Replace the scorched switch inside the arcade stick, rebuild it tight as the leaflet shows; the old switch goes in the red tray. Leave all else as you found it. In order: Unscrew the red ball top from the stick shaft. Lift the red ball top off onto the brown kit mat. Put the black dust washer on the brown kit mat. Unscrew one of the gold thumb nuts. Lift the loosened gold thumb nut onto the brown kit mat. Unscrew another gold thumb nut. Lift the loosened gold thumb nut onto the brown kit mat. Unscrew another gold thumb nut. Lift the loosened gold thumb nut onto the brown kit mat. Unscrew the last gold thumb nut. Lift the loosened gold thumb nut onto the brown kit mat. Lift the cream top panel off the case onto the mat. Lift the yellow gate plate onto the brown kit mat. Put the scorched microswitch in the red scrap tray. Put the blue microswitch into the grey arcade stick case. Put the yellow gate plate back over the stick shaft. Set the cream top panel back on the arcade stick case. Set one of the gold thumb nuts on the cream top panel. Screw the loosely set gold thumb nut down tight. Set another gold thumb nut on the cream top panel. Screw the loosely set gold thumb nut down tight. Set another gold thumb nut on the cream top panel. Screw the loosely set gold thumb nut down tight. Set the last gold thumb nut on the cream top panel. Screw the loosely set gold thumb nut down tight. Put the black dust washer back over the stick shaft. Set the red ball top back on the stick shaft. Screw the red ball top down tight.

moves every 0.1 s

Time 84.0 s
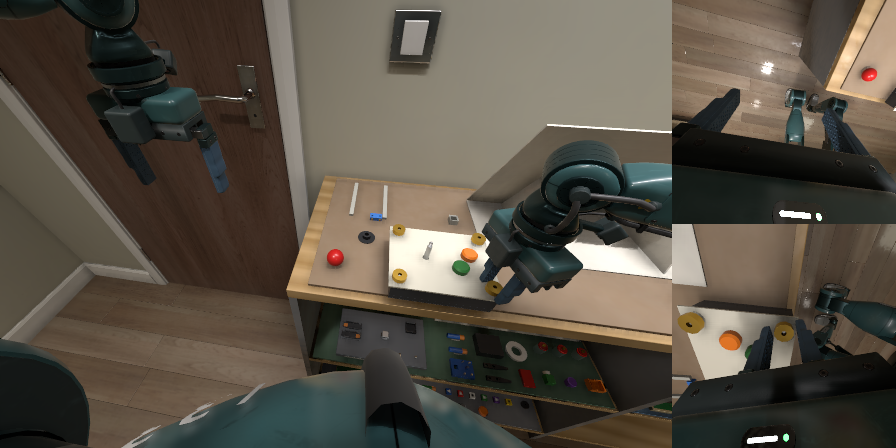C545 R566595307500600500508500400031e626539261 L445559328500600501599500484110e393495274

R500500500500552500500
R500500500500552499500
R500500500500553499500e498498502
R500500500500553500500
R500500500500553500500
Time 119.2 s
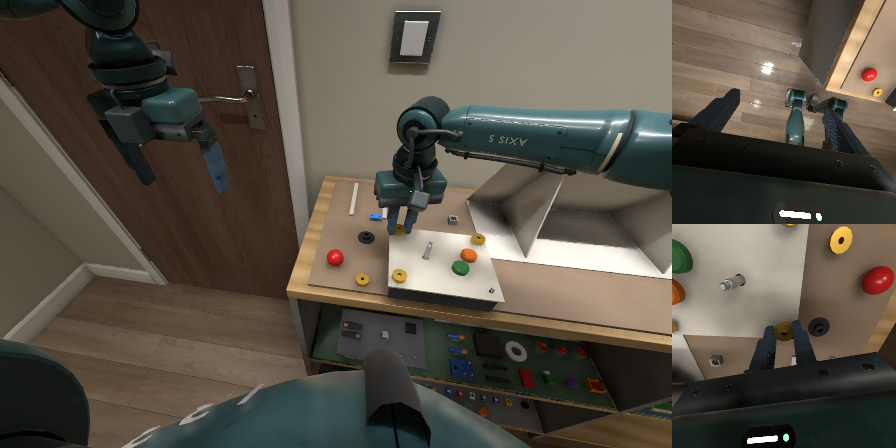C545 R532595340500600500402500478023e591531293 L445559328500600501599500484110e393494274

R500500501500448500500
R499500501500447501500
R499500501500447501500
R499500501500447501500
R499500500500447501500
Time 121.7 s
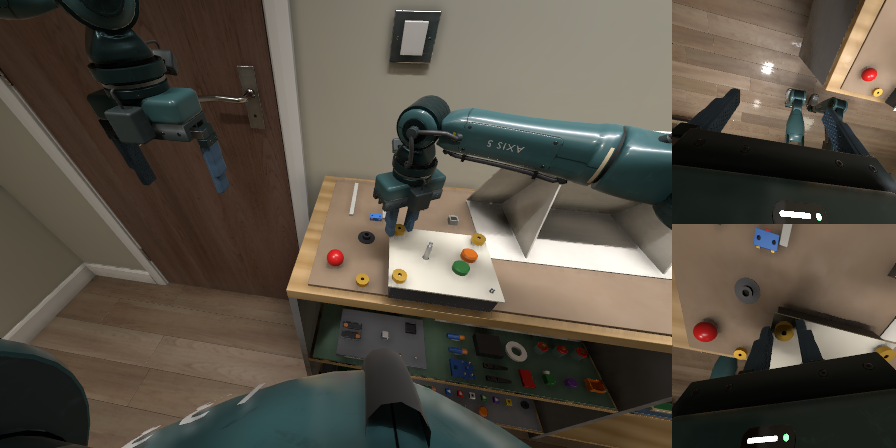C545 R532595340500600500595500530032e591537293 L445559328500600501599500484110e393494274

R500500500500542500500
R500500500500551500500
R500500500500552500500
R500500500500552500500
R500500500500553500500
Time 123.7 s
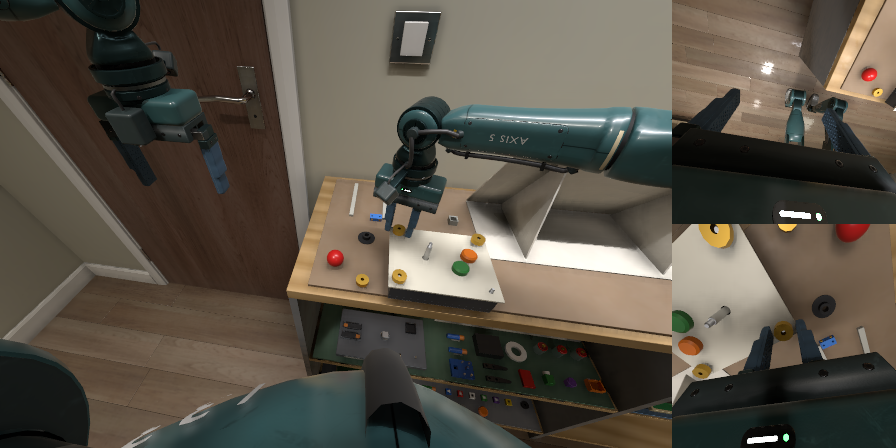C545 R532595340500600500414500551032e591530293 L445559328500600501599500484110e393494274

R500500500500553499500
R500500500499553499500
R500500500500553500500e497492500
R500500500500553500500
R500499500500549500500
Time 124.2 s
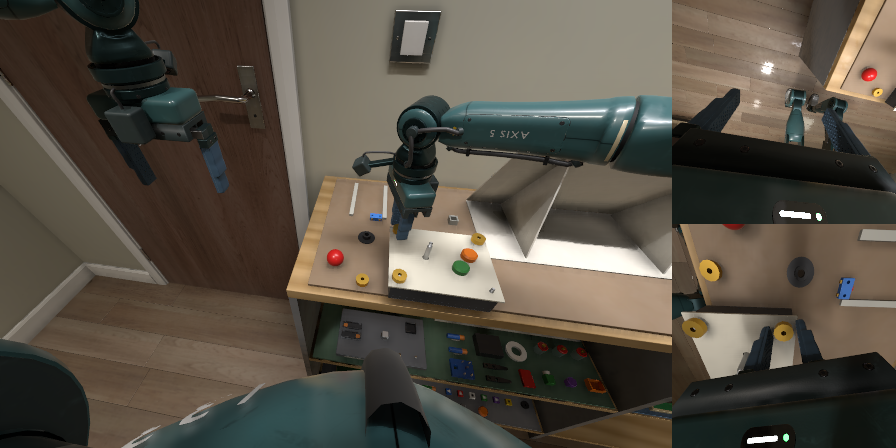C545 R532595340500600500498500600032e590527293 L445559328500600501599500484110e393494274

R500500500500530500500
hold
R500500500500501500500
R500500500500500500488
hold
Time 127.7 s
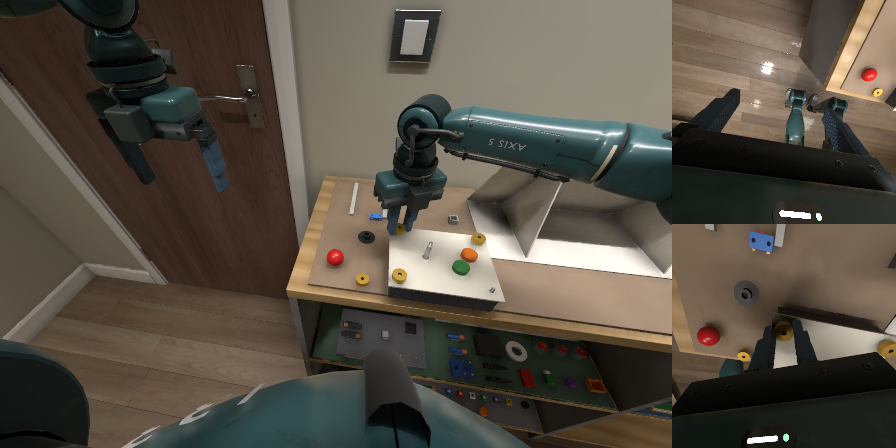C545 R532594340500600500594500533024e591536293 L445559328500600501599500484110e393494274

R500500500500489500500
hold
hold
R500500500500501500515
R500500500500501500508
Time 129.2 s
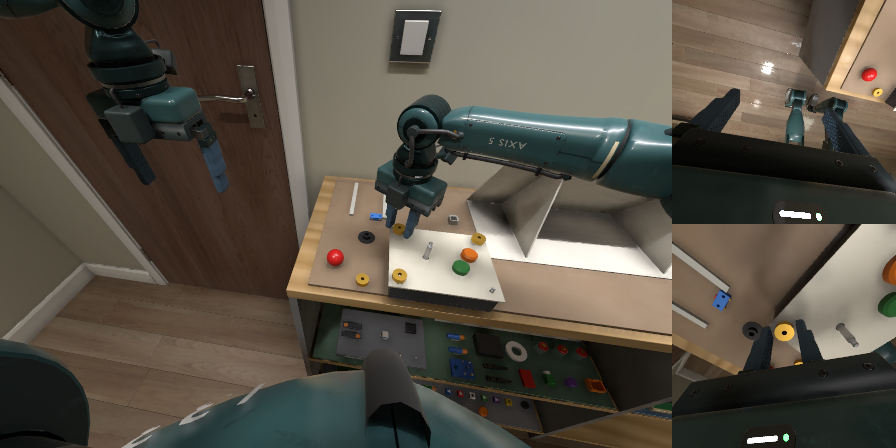C545 R532594340500600500572500431032e591535293 L445559328500600501599500484110e393494274

R500500500500553500500
R500500500500553500500
R500500500500553500500
R500500500500552500500
R500500500500552500500e499494500
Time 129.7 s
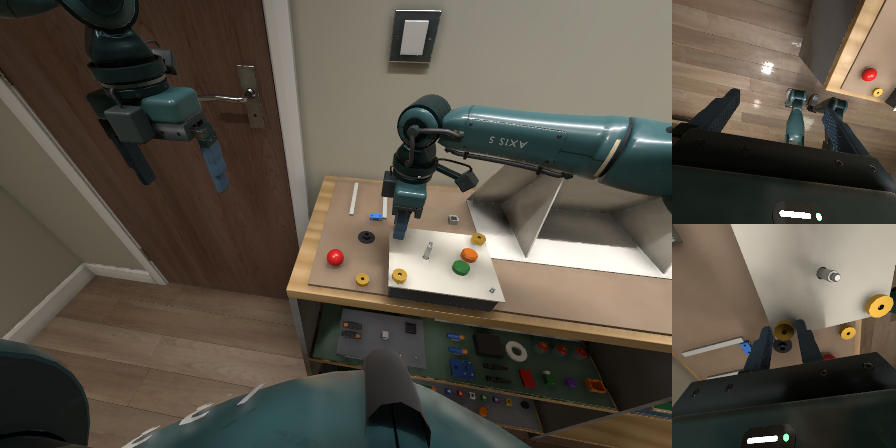C545 R532595340500600500471500404032e591534293 L445559328500600501599500484110e393494274

R500500500500553500500
R500499500500553500500
R500500500499552500500
R500500500499553500500
R500500500500553499500
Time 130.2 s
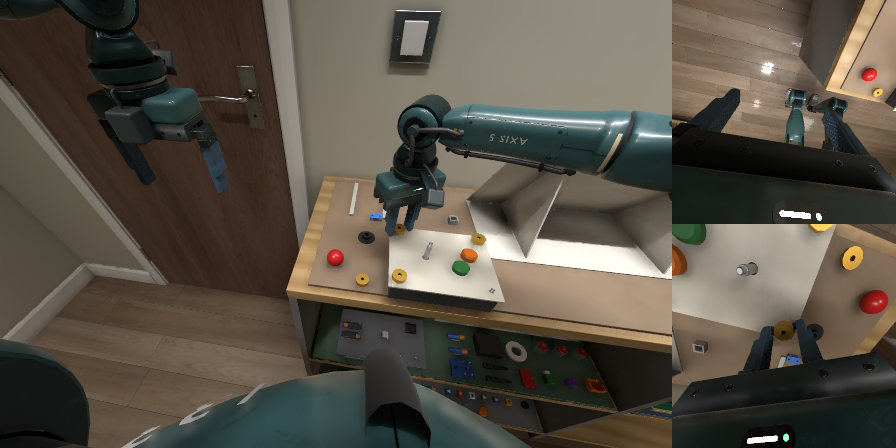C545 R532595340500600500406499465032e591532293 L445559328500600501599500484110e393494274

R500500500500552499500
R500500499500552500500
R500500500500553500500
R500500500500553499500e498494500
R500500500500552499500
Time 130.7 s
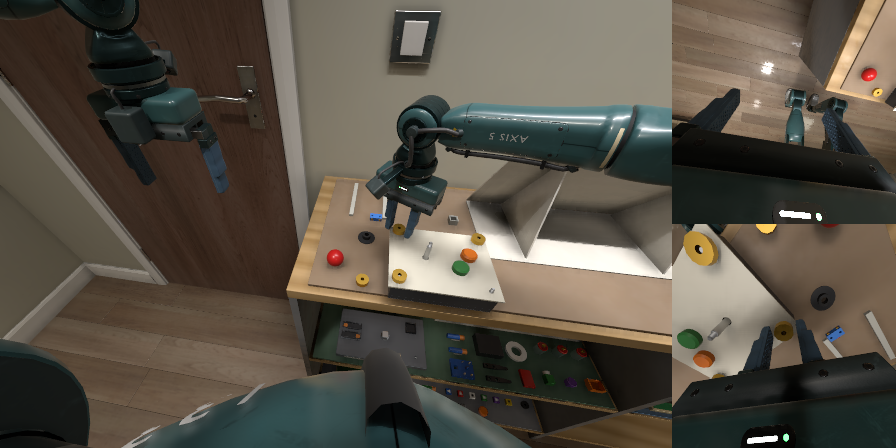C545 R532595340500600500427500568032e590530293 L445559328500600501599500484110e393494274

R500500500500552500500
R500500500500553500500
R500500500500553500500
R500500500500549500500e497492500
R500500500500530500500
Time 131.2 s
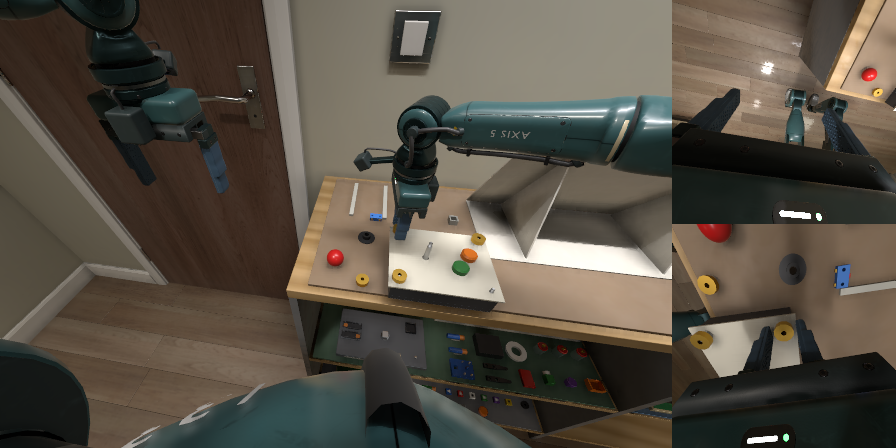C545 R532595340500600500511500599032e590527293 L445559328500600501599500484110e393494274

R500499500500510500500
R500500500
R500500500500500500488
hold
hold
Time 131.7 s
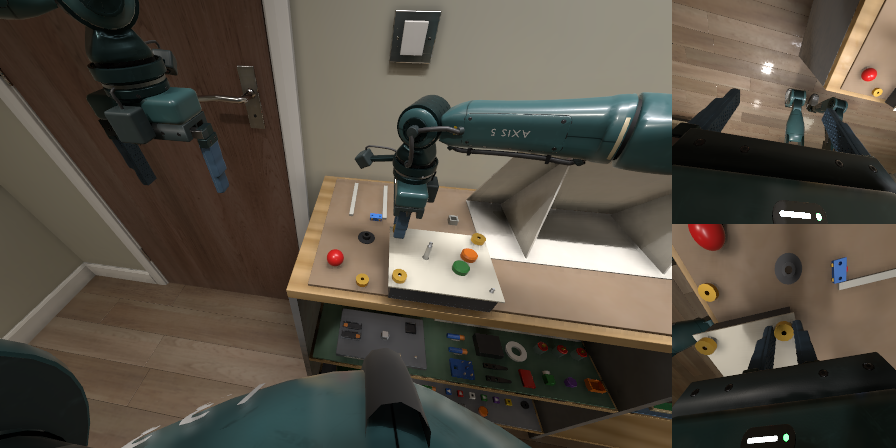C545 R532595340500600500515500599024e590526293 L445559328500600501599500484110e393494274

hold
R500500500500496500500
R500500500500477500494
R500500500500458500500
R500500500500449500500
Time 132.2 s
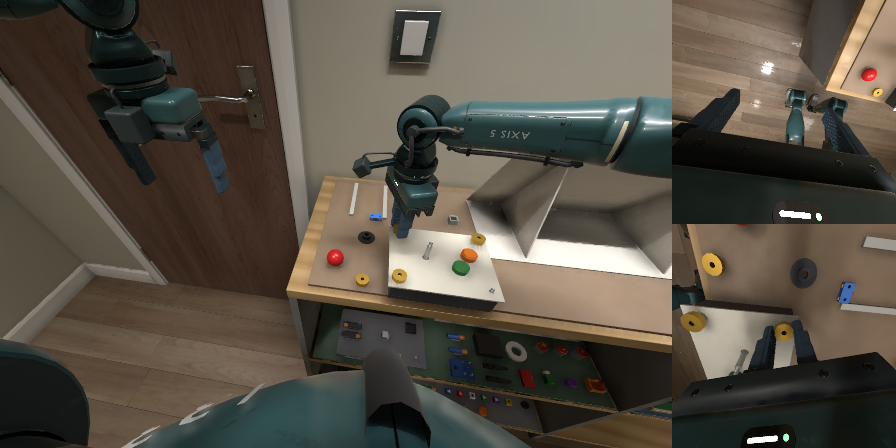C545 R532595340500600500472500596024e590527293 L445559328500600501599500484110e393494274

R500500500500448500500
R500500500500448500500
R500500500500447500500
R500500500500447500500
R500500500500447501500
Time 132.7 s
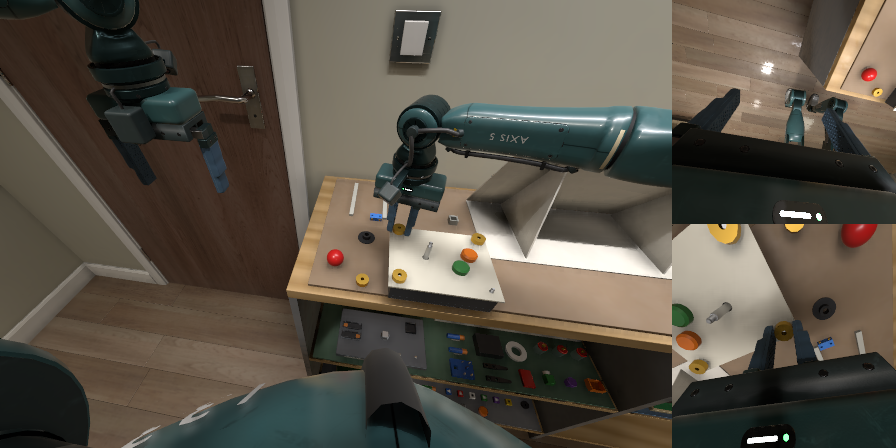C545 R532594340500600500404500528024e591530293 L445559328500600501599500484110e393494274

R500500500500447501500
R500500500500448500500
R500500501500448500500
R499500501500447500500e498500501
R499500501500447501500
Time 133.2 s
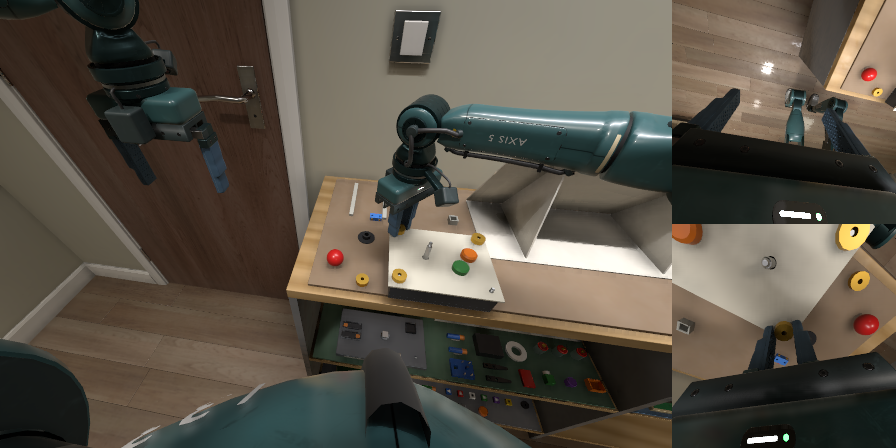C545 R532594340501600500419500441024e591532293 L445559328500600501599500484110e393494274

R499500500500447501500
R499500500500447501500
R499500500500448501500
R499500500500448501500
R499500500500447501500
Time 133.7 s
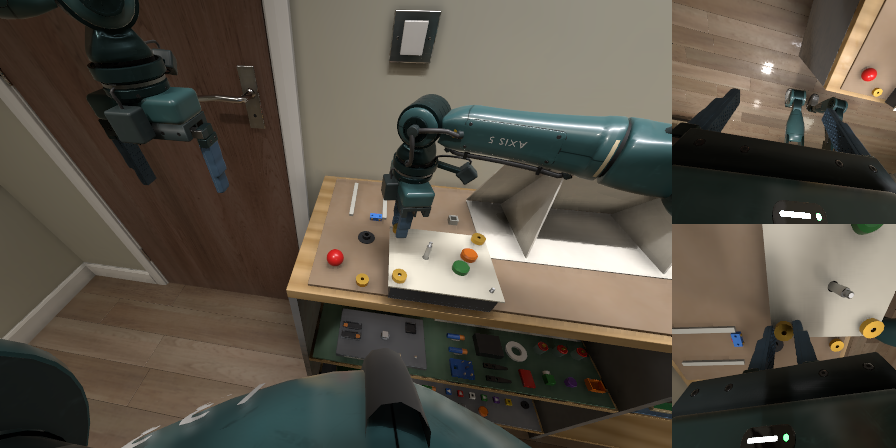C545 R532594340500600500516500401024e591534293 L445559328500600501599500484110e393494274

R499500500500447500500
R499500500500447500500
R499500500500447501500e500499500
R499500500500447501500
R499500500500448500500
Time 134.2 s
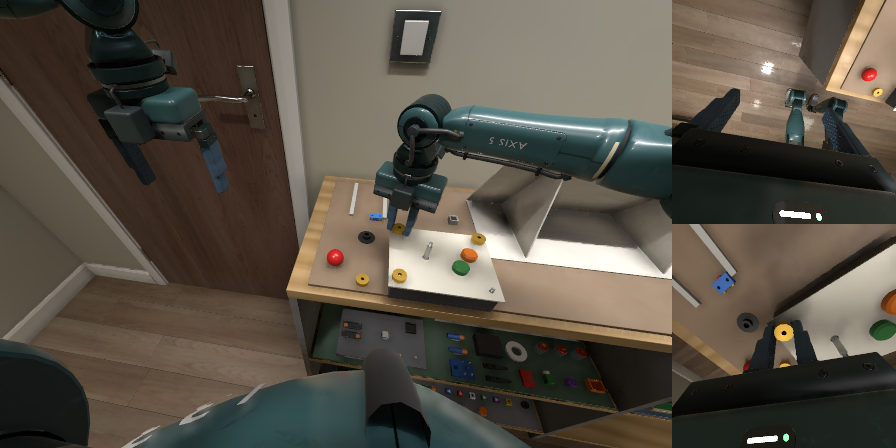C545 R532594340500600500592500461024e591535293 L445559328500600501599500484110e393494274

R500500500500448500500
R500500500500447500500
R500500500500451500500
R500500500500470500500
hold
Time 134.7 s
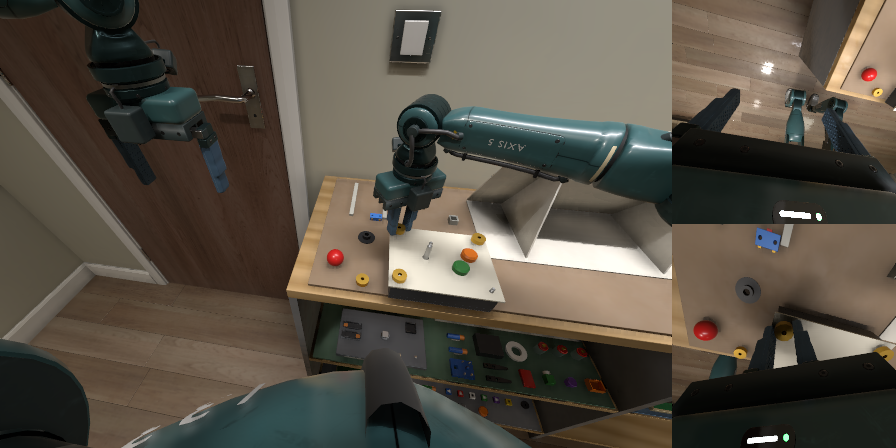C545 R532594340500600500593500536024e591536293 L445559328500600501599500484110e393494274

R500500500500498500500
hold
hold
hold
R500498500
R500496500
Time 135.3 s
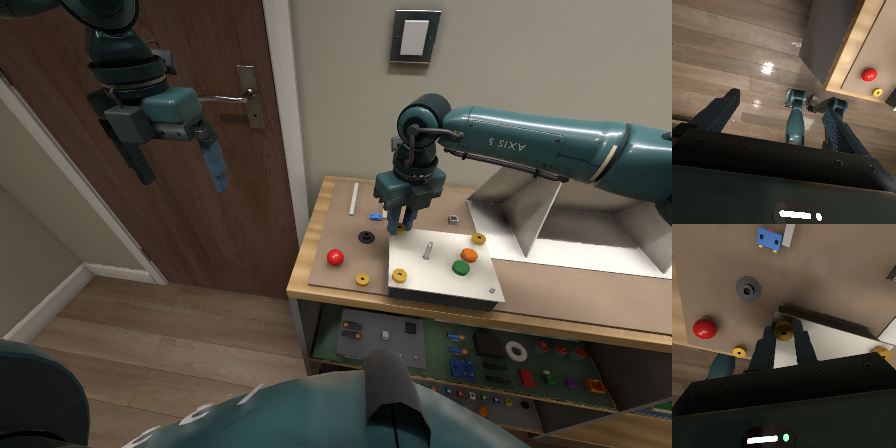C545 R532594340500600500593500537024e591536293 L445559328500600501599500484110e393494274

R500495500
R500496500
hold
R500499500
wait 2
R492490499500508500500
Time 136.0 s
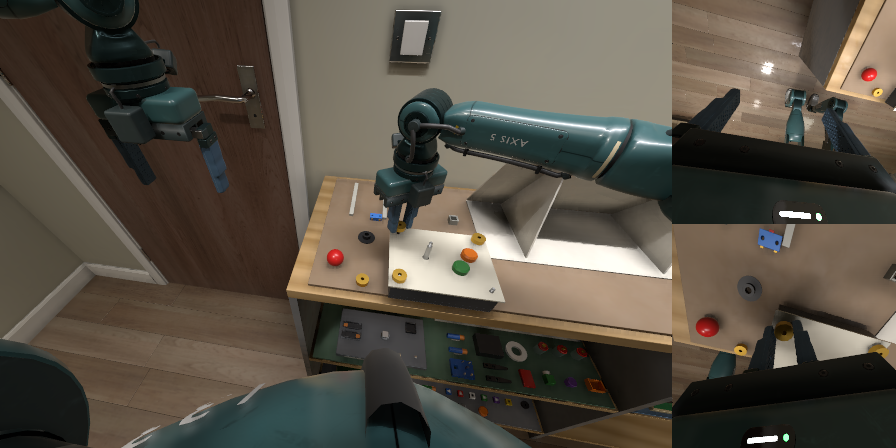C545 R532592340500600500593500537024e591535293 L445559328500600501599500484110e393494274

R481483497500518500500
R467491494500531500500
R459505493499538500500
R471520495499527500500
R488530497500511500500
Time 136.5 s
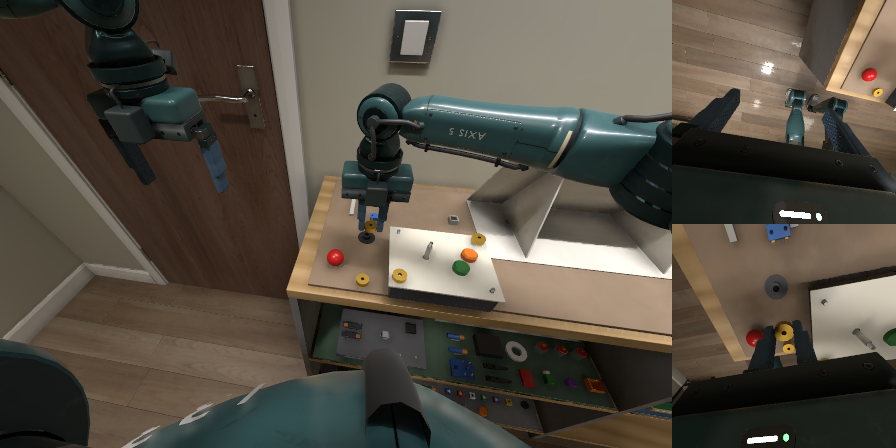C545 R517590337500600499600500490024e580535297 L445559328500600501599500484110e393494274

R498534499e499514501
R500531500e499513501
R500523500e500511501
R500515500e500506500
R500506500
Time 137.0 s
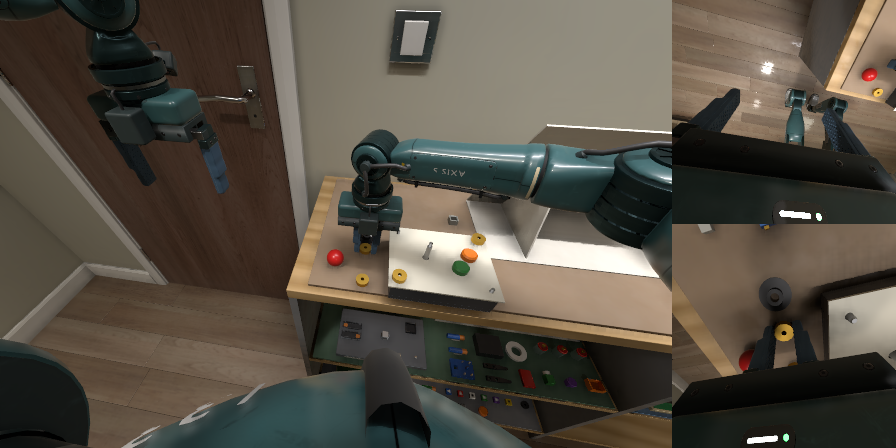C545 R516607337500600500599500486024e579541298 L445559328500600501599500484110e393494274

R500501500500500500514
R500500500500501500509
hold
hold
hold
hold
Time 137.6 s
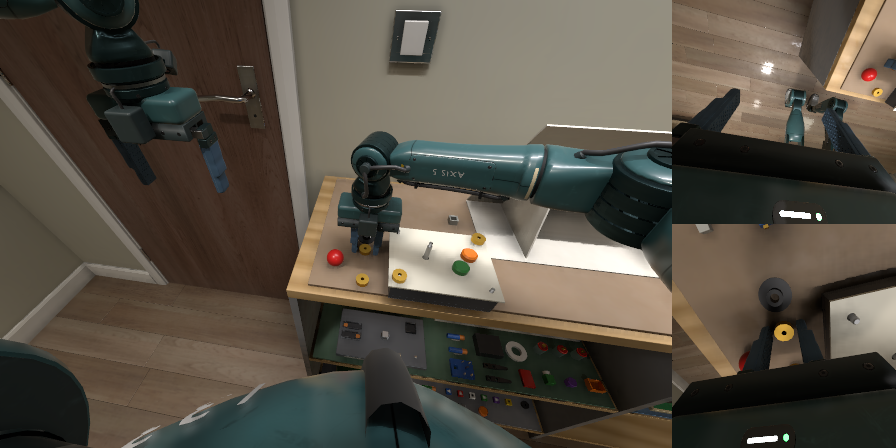C545 R516607337500600500599500485033e579541298 L445559328500600501599500484110e393494274

R501488500
R501474500
R500464499500503500500
R501462497500509500500
R503471494500525500500
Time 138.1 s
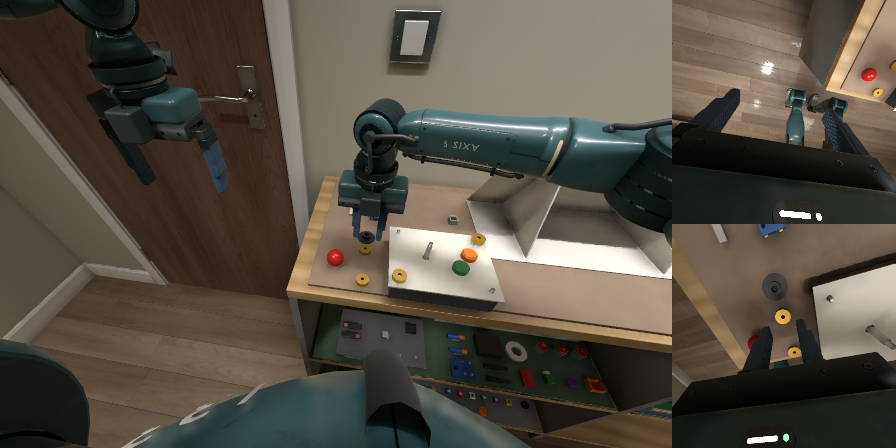C545 R516593336500600500598500478033e581534297 L445559328500600501599500484110e393494274

R505484489500541500500
R506493487500548500500
R506498487500550500500
R506500487499550500500
R506500487499550500500
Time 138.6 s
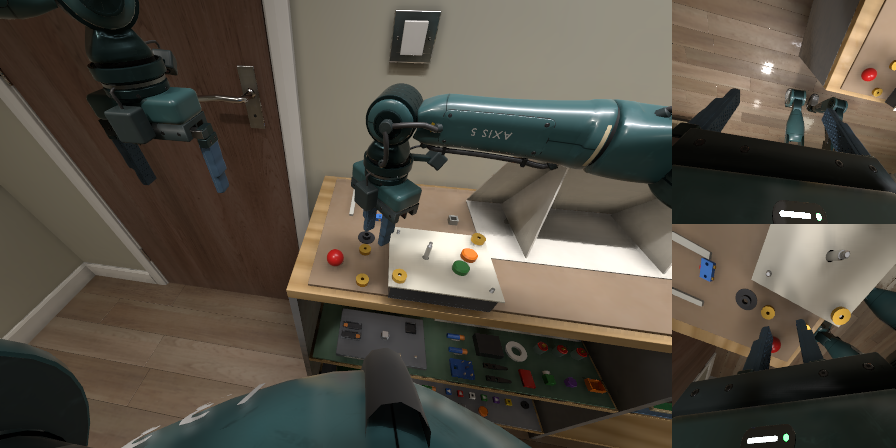C545 R519588330500600500554501416033e586530294 L445559328500600501599500484110e393494274

R507499487500550499500e509491495
R507499486500550499500e510490494
R506499486499550500500e510492494
R506500487499550500500
R506499487500550500500
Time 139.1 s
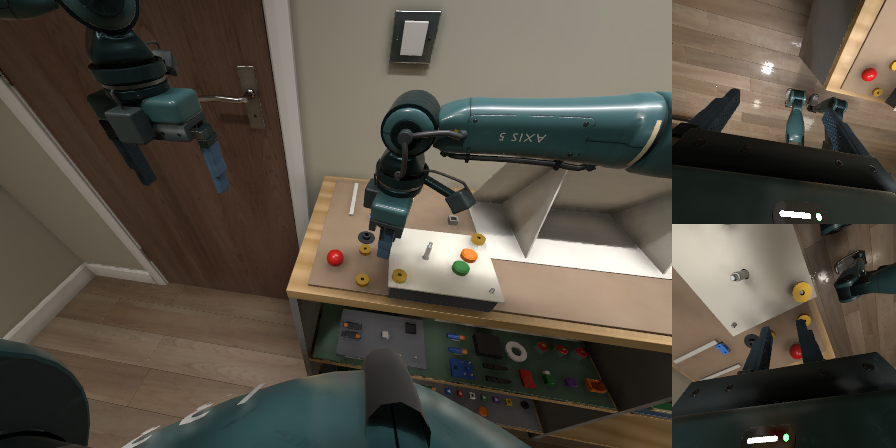C545 R523588322500600500454500411033e592526291 L445559328500600501599500484110e393494274

R506499486500550499500
R506500487499550499500
R506500487500550500500
R506499487500549500500
R506501488500545500500e506491494
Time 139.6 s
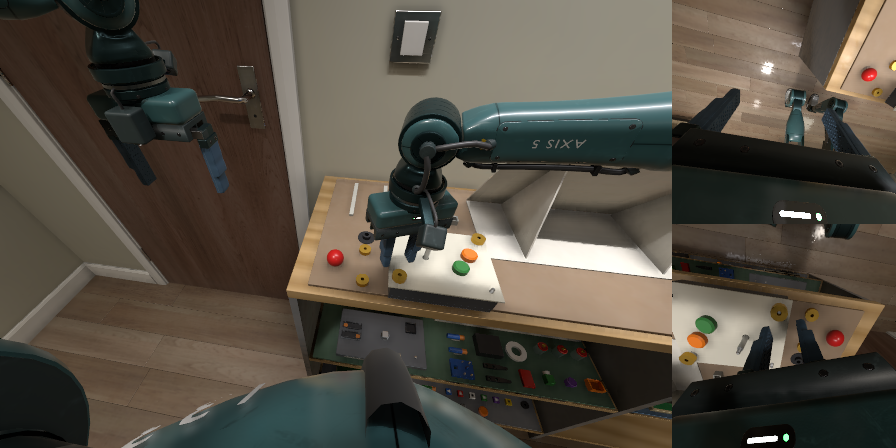C545 R526588315500600500401500486033e597523288 L445559328500600501599500484110e393494274

R504506491499534499500e504493496
R503510494499523500500
R501508497500511500500
R500502499500503500500
R500500500
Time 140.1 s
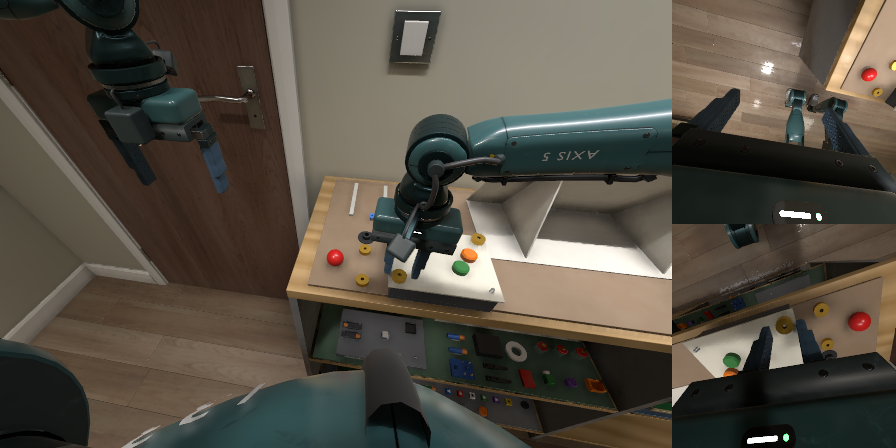C545 R528591312500600500403500523033e598521287 L445559328500600501599500484110e393494274

hold
R500501501500501500503
R500502500500507500500
R500505500500513500500
R500508500500512500496
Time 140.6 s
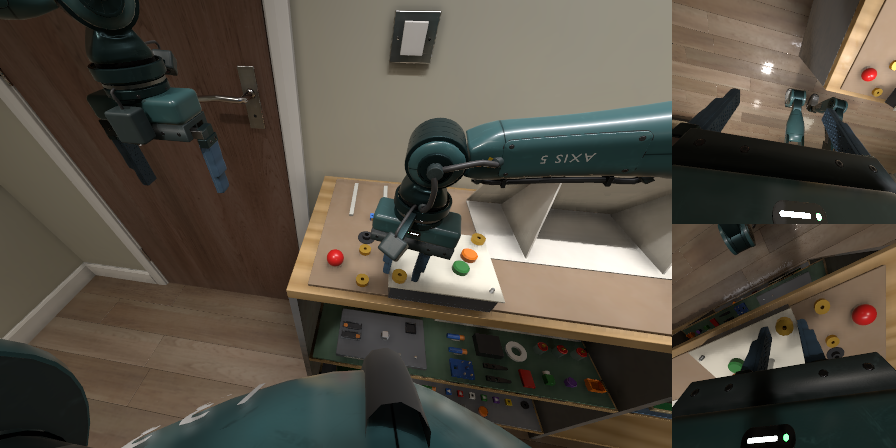C545 R528593312500600500407500536036e598522287 L445559328500600501599500484110e393494274

R500509500500507500500
R500507500500503500500
R500505500
hold
hold
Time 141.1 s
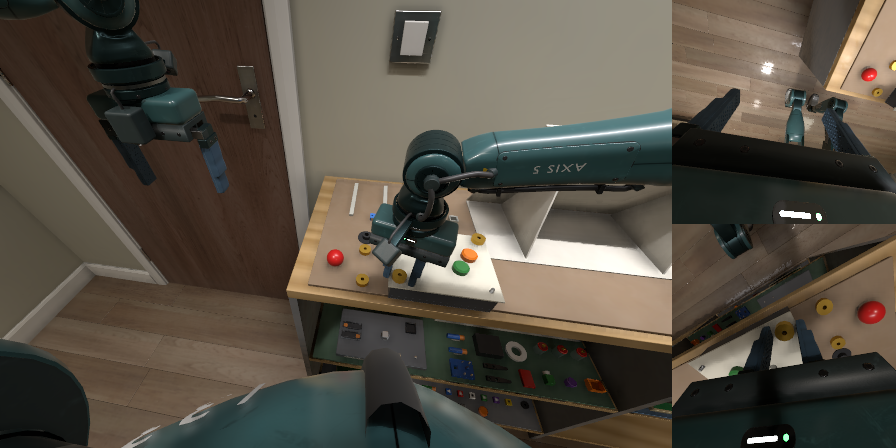C545 R528595312500600500408500540032e597523288 L445559328500600501599500484110e393494274

R500500500500500500482
hold
hold
R500500500
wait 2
R500500500500478500500
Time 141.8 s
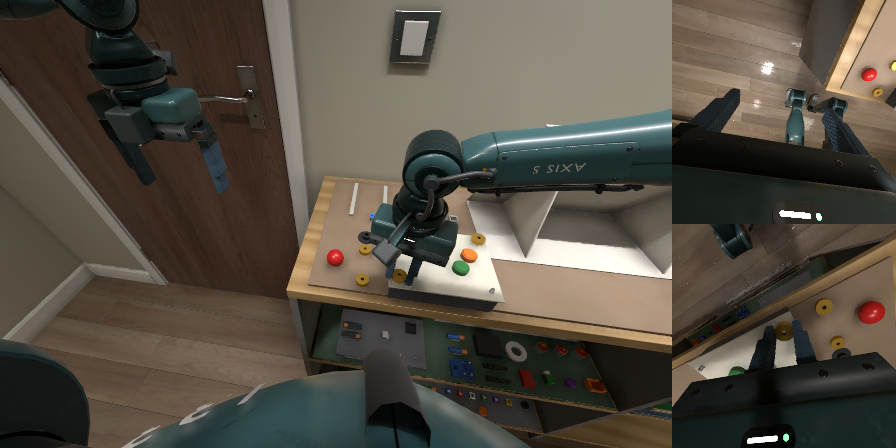C545 R528595312500600500407500536023e597523288 L445559328500600501599500484110e393494274

R500500500500456500500
R500500500500449500500
R500500500500448500500e502503500
R500500500500448501500
R500500500500448501500
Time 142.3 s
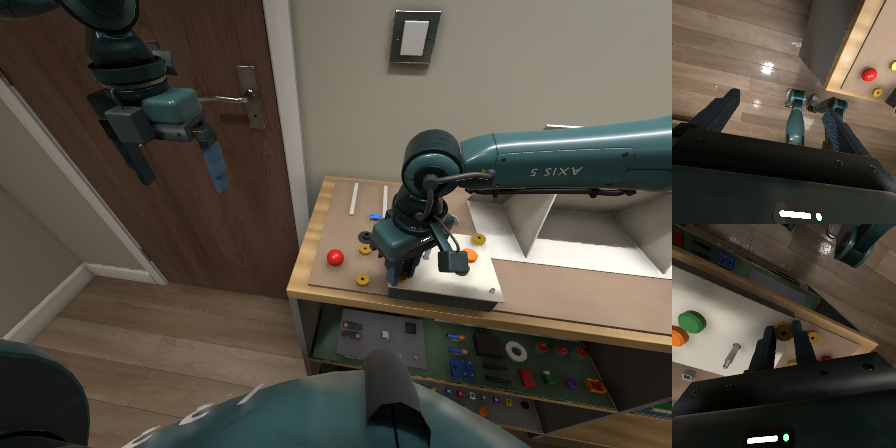C545 R528595312500600500413500451023e598526288 L445559328500600501599500484110e393494274

R500500500500448501500
R500500500500448501500e501502500
R500500500500448501500
R500500500500448500500
R500500500500448500500
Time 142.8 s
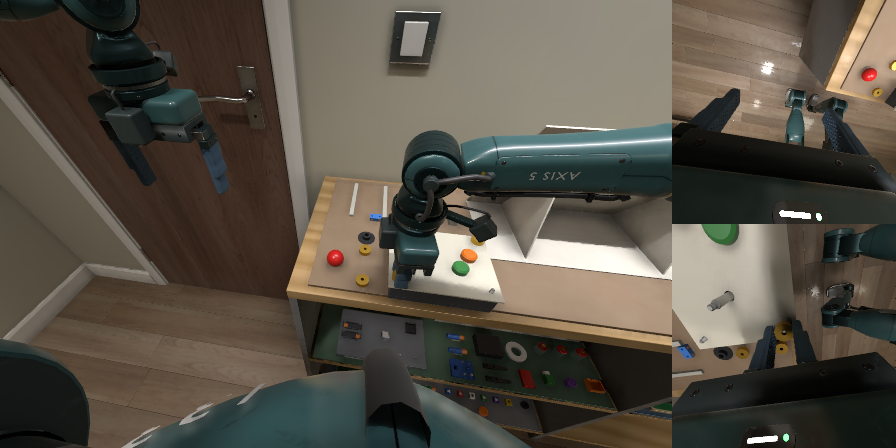C545 R528596312500600500504500400023e598528288 L445559328500600501599500484110e393494274

R500500500500448501500
R500500500500449501500
R500500500500449500500e500501500
R500500500500448500500
R500500500500448500500
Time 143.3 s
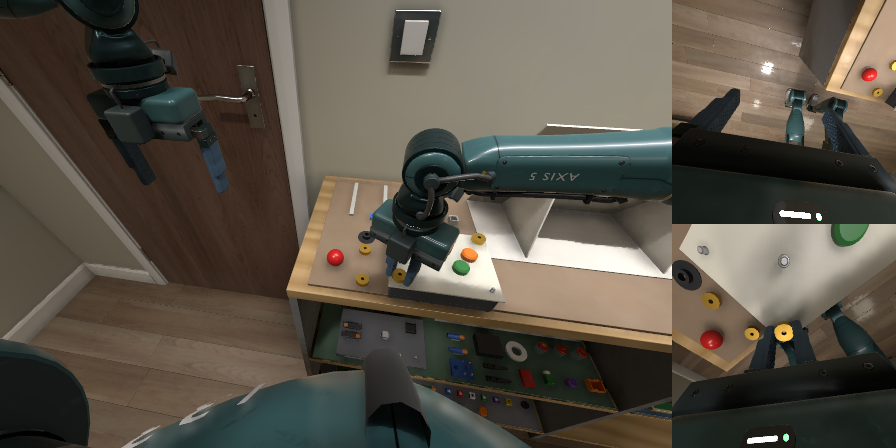C545 R528595312500600500585500448022e599530288 L445559328500600501599500484110e393494274

R500500500500448501500
R500500500500448501500
R500500500500448501500e500500500
R500500500500448501500
R500500500500448500500
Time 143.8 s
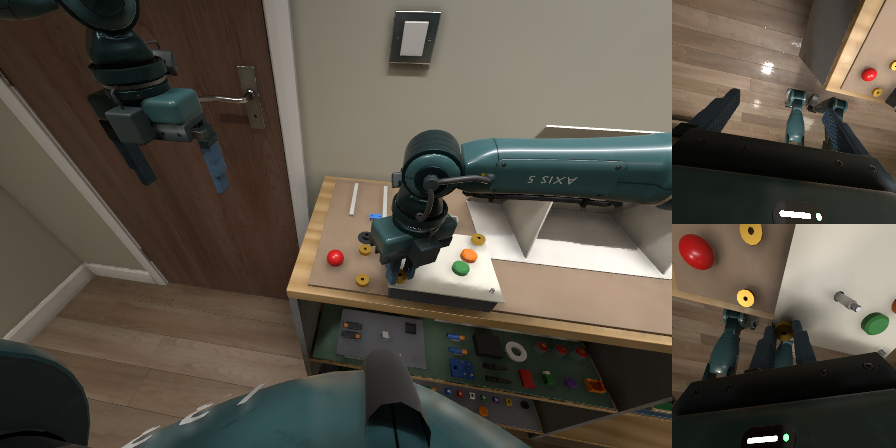C545 R528595313500600500590500543022e599532289 L445559328500600501599500484110e393494274

R500500500500452500500
R500500500500470501500
hold
hold
R500500500500500500500
R500500500500500500514
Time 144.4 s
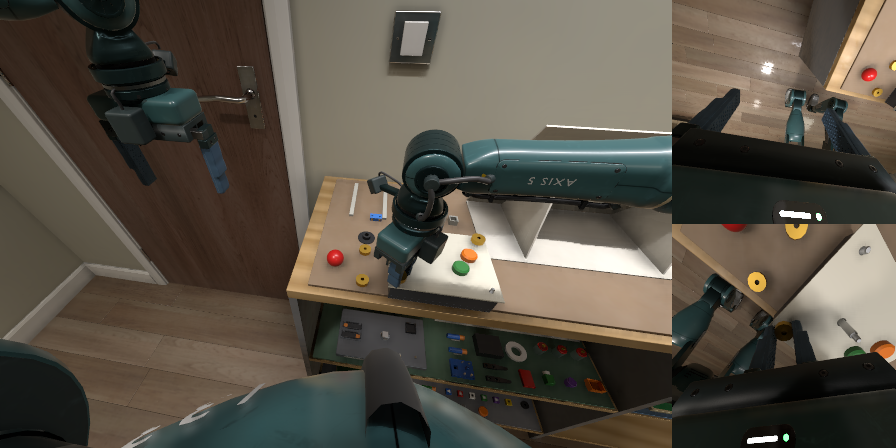C545 R528595312500600500569500573022e599533289 L445559328500600501599500484110e393494274

R500500500500500500509
hold
hold
R500500500500504500500
R500500500500522500500
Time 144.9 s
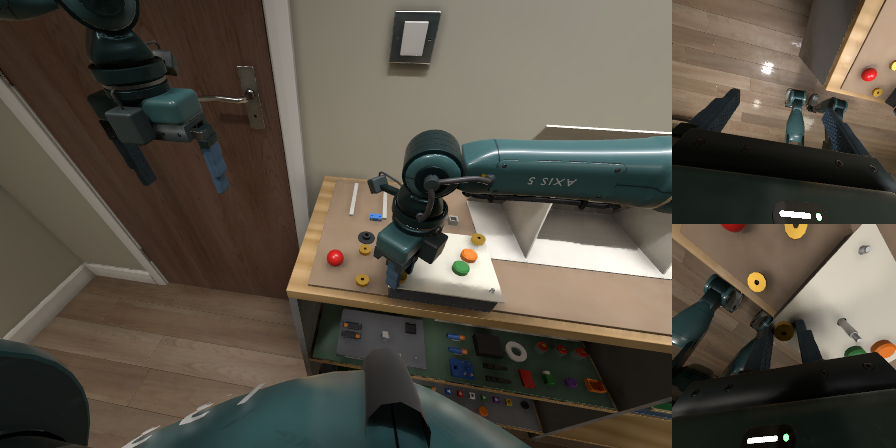C545 R528595312500600500571500571031e599533289 L445559328500600501599500484110e393494274

R500500500500542500500
R500500500500551499500e499494500
R500500500500553499500
R500500500500553500500
R500500500500552500500
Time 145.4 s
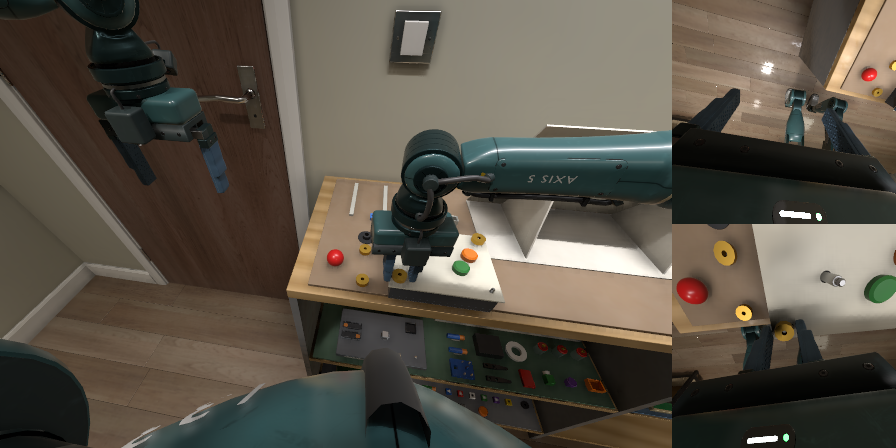C545 R528595312500600500600500497031e599531289 L445559328500600501599500484110e393494274

R500500500500552500500e501495499
R500500500500553500500
R500500500500553500500
R500500500500553500500
R500499500500553500500e498495500
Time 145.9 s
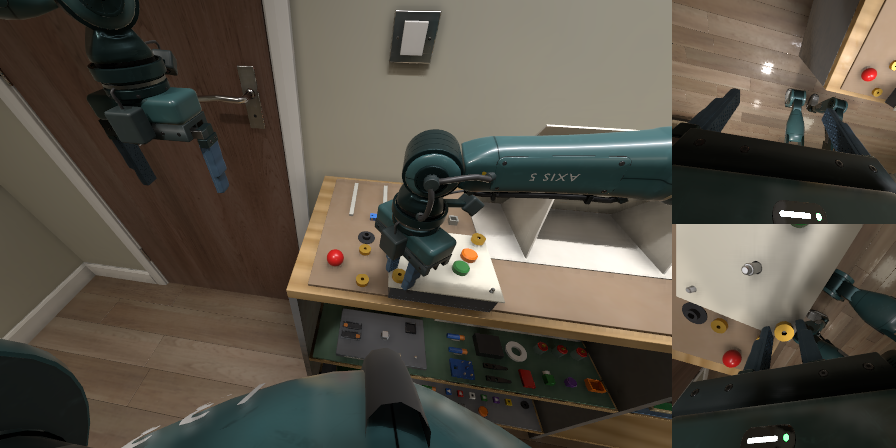C545 R528595312500600500542500409031e599530288 L445559328500600501599500484110e393494274

R500500500500552500500
R500500500500552500500
R500500500499553500500
R500500500500553500500e497493500
R500500500500552499500
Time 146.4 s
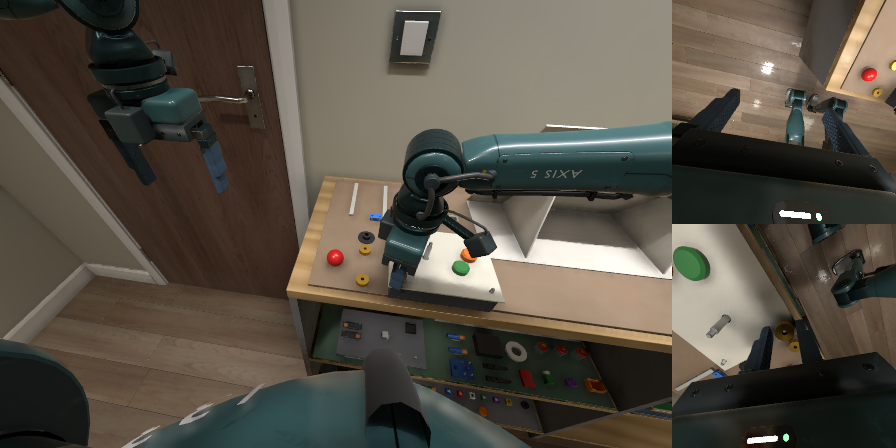C545 R528595313500600500446500416031e598527288 L445559328500600501599500484110e393494274

R500500499500552499500
R500500500500553500500
R500500500500553500500
R500500500500552500500e499493499
R500500500500552499500
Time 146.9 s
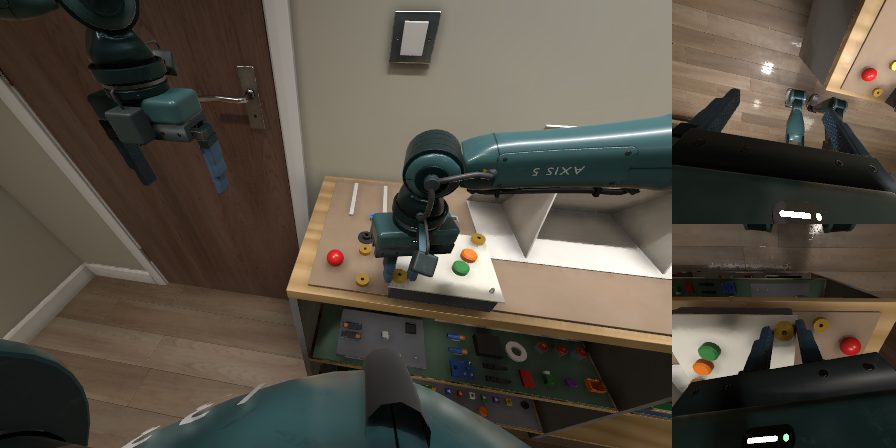C545 R528595312500600500400500500031e598525288 L445559328500600501599500484110e393494274

R500500500499553499500
R500500500500553500500
R500500500500553500500
R500500500500553500500e497491499
R500500500500549499500
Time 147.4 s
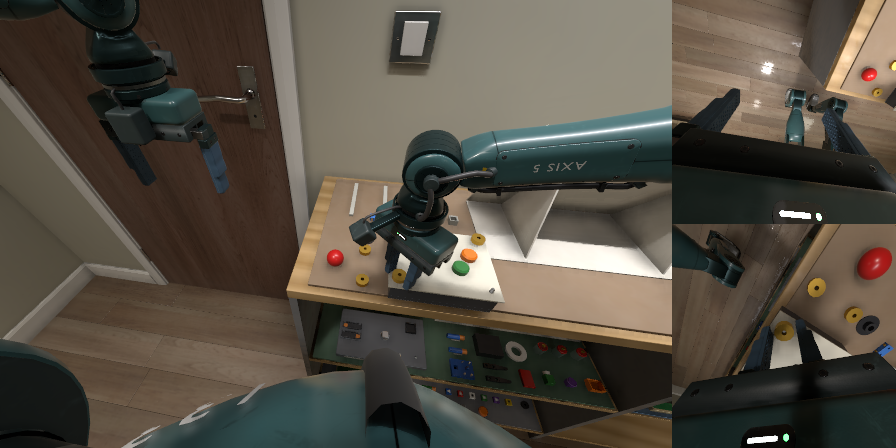C545 R528595312500600500439500579031e597521288 L445559328500600501599500484110e393494274

R500500500500530499500
R500499500500510500500
hold
R500500500500500500489
hold
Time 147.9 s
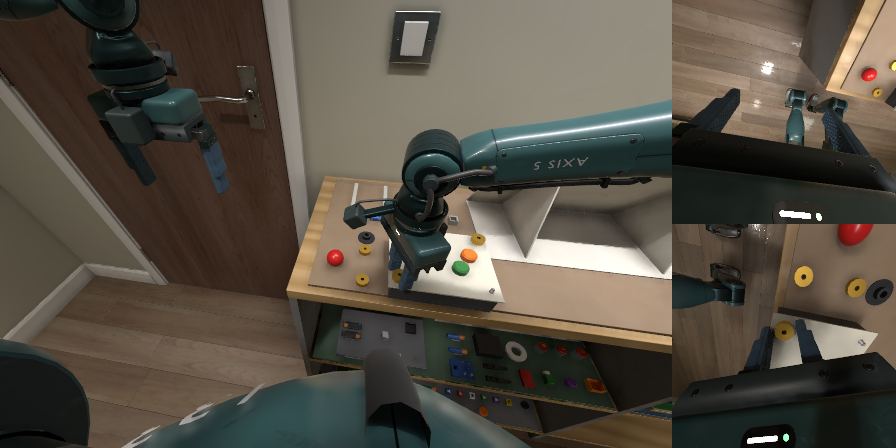C545 R528595312500600500472500596031e596520288 L445559328500600501599500484110e393494274

hold
hold
R500500500500496500500
R500500500500477500494
R500500500500457500500
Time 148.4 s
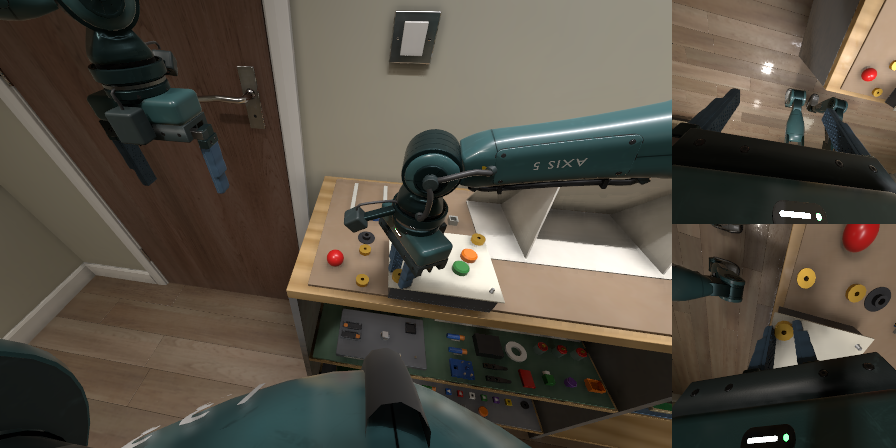C545 R528595312500600500458500591024e596521288 L445559328500600501599500484110e393494274

R500500500500449501500
R500500500500448501500
R500500500500448500500
R500500500500448500500e501502500
R500500500500447501500
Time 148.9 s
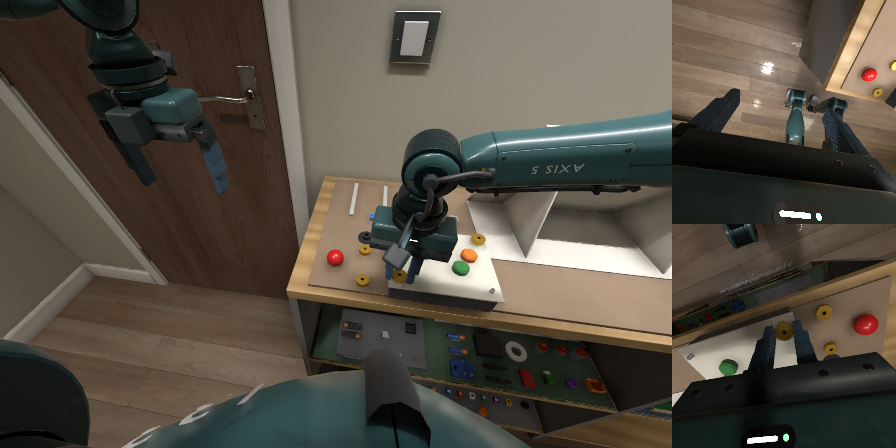C545 R528595312500600500403500525024e597524288 L445559328500600501599500484110e393494274

R500500500500447501500
R500500500500447501500
R500500500500447501500
R500500500500448501500
R500500500500447501500e501502500
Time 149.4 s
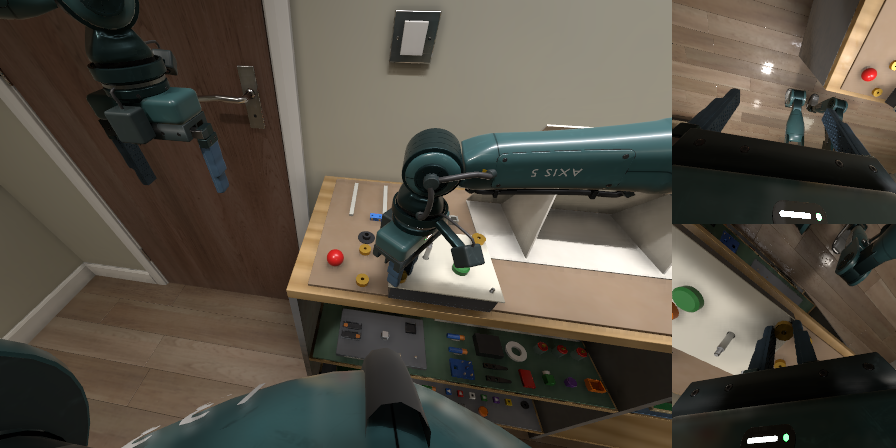C545 R528595312500600500435500424024e598527288 L445559328500600501599500484110e393494274

R500500500500447501500
R500500500500448500500
R500500500500447500500
R500500500500447500500
R500500500500447501500
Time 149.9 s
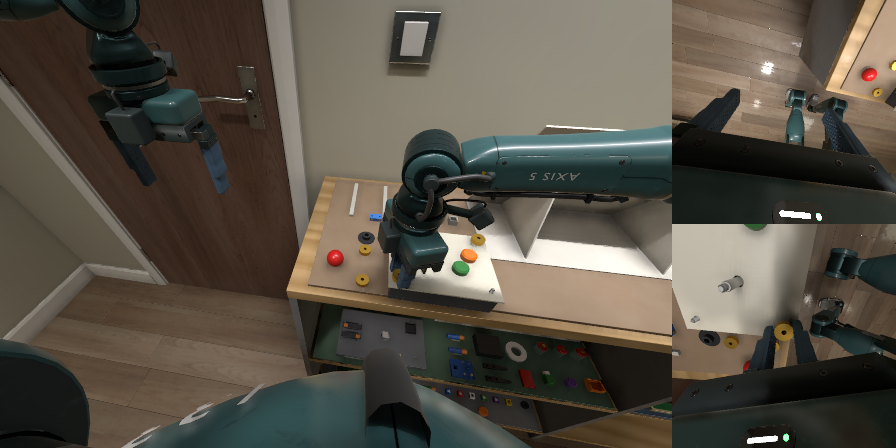C545 R528595312500600500529500404024e599530288 L445559328500600501599500484110e393494274

R500500500500447501500e500503500
R500500500500447500500
R500500500500448500500
R500500500500448500500
R500500500500447501500e500502500
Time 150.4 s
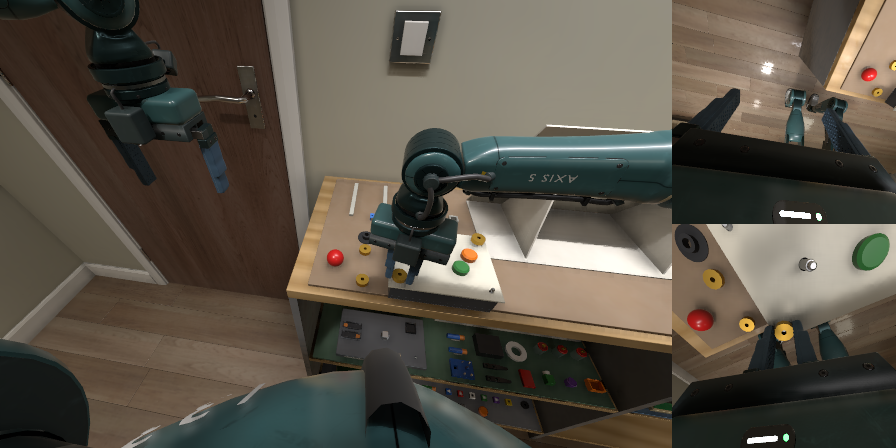C545 R528595312500600500596500474024e599532289 L445559328500600501599500484110e393494274

R500500500500447501500
R500500500500448501500
R500500500500448501500
R500500500500451500500e500499500
R500500500500469500500
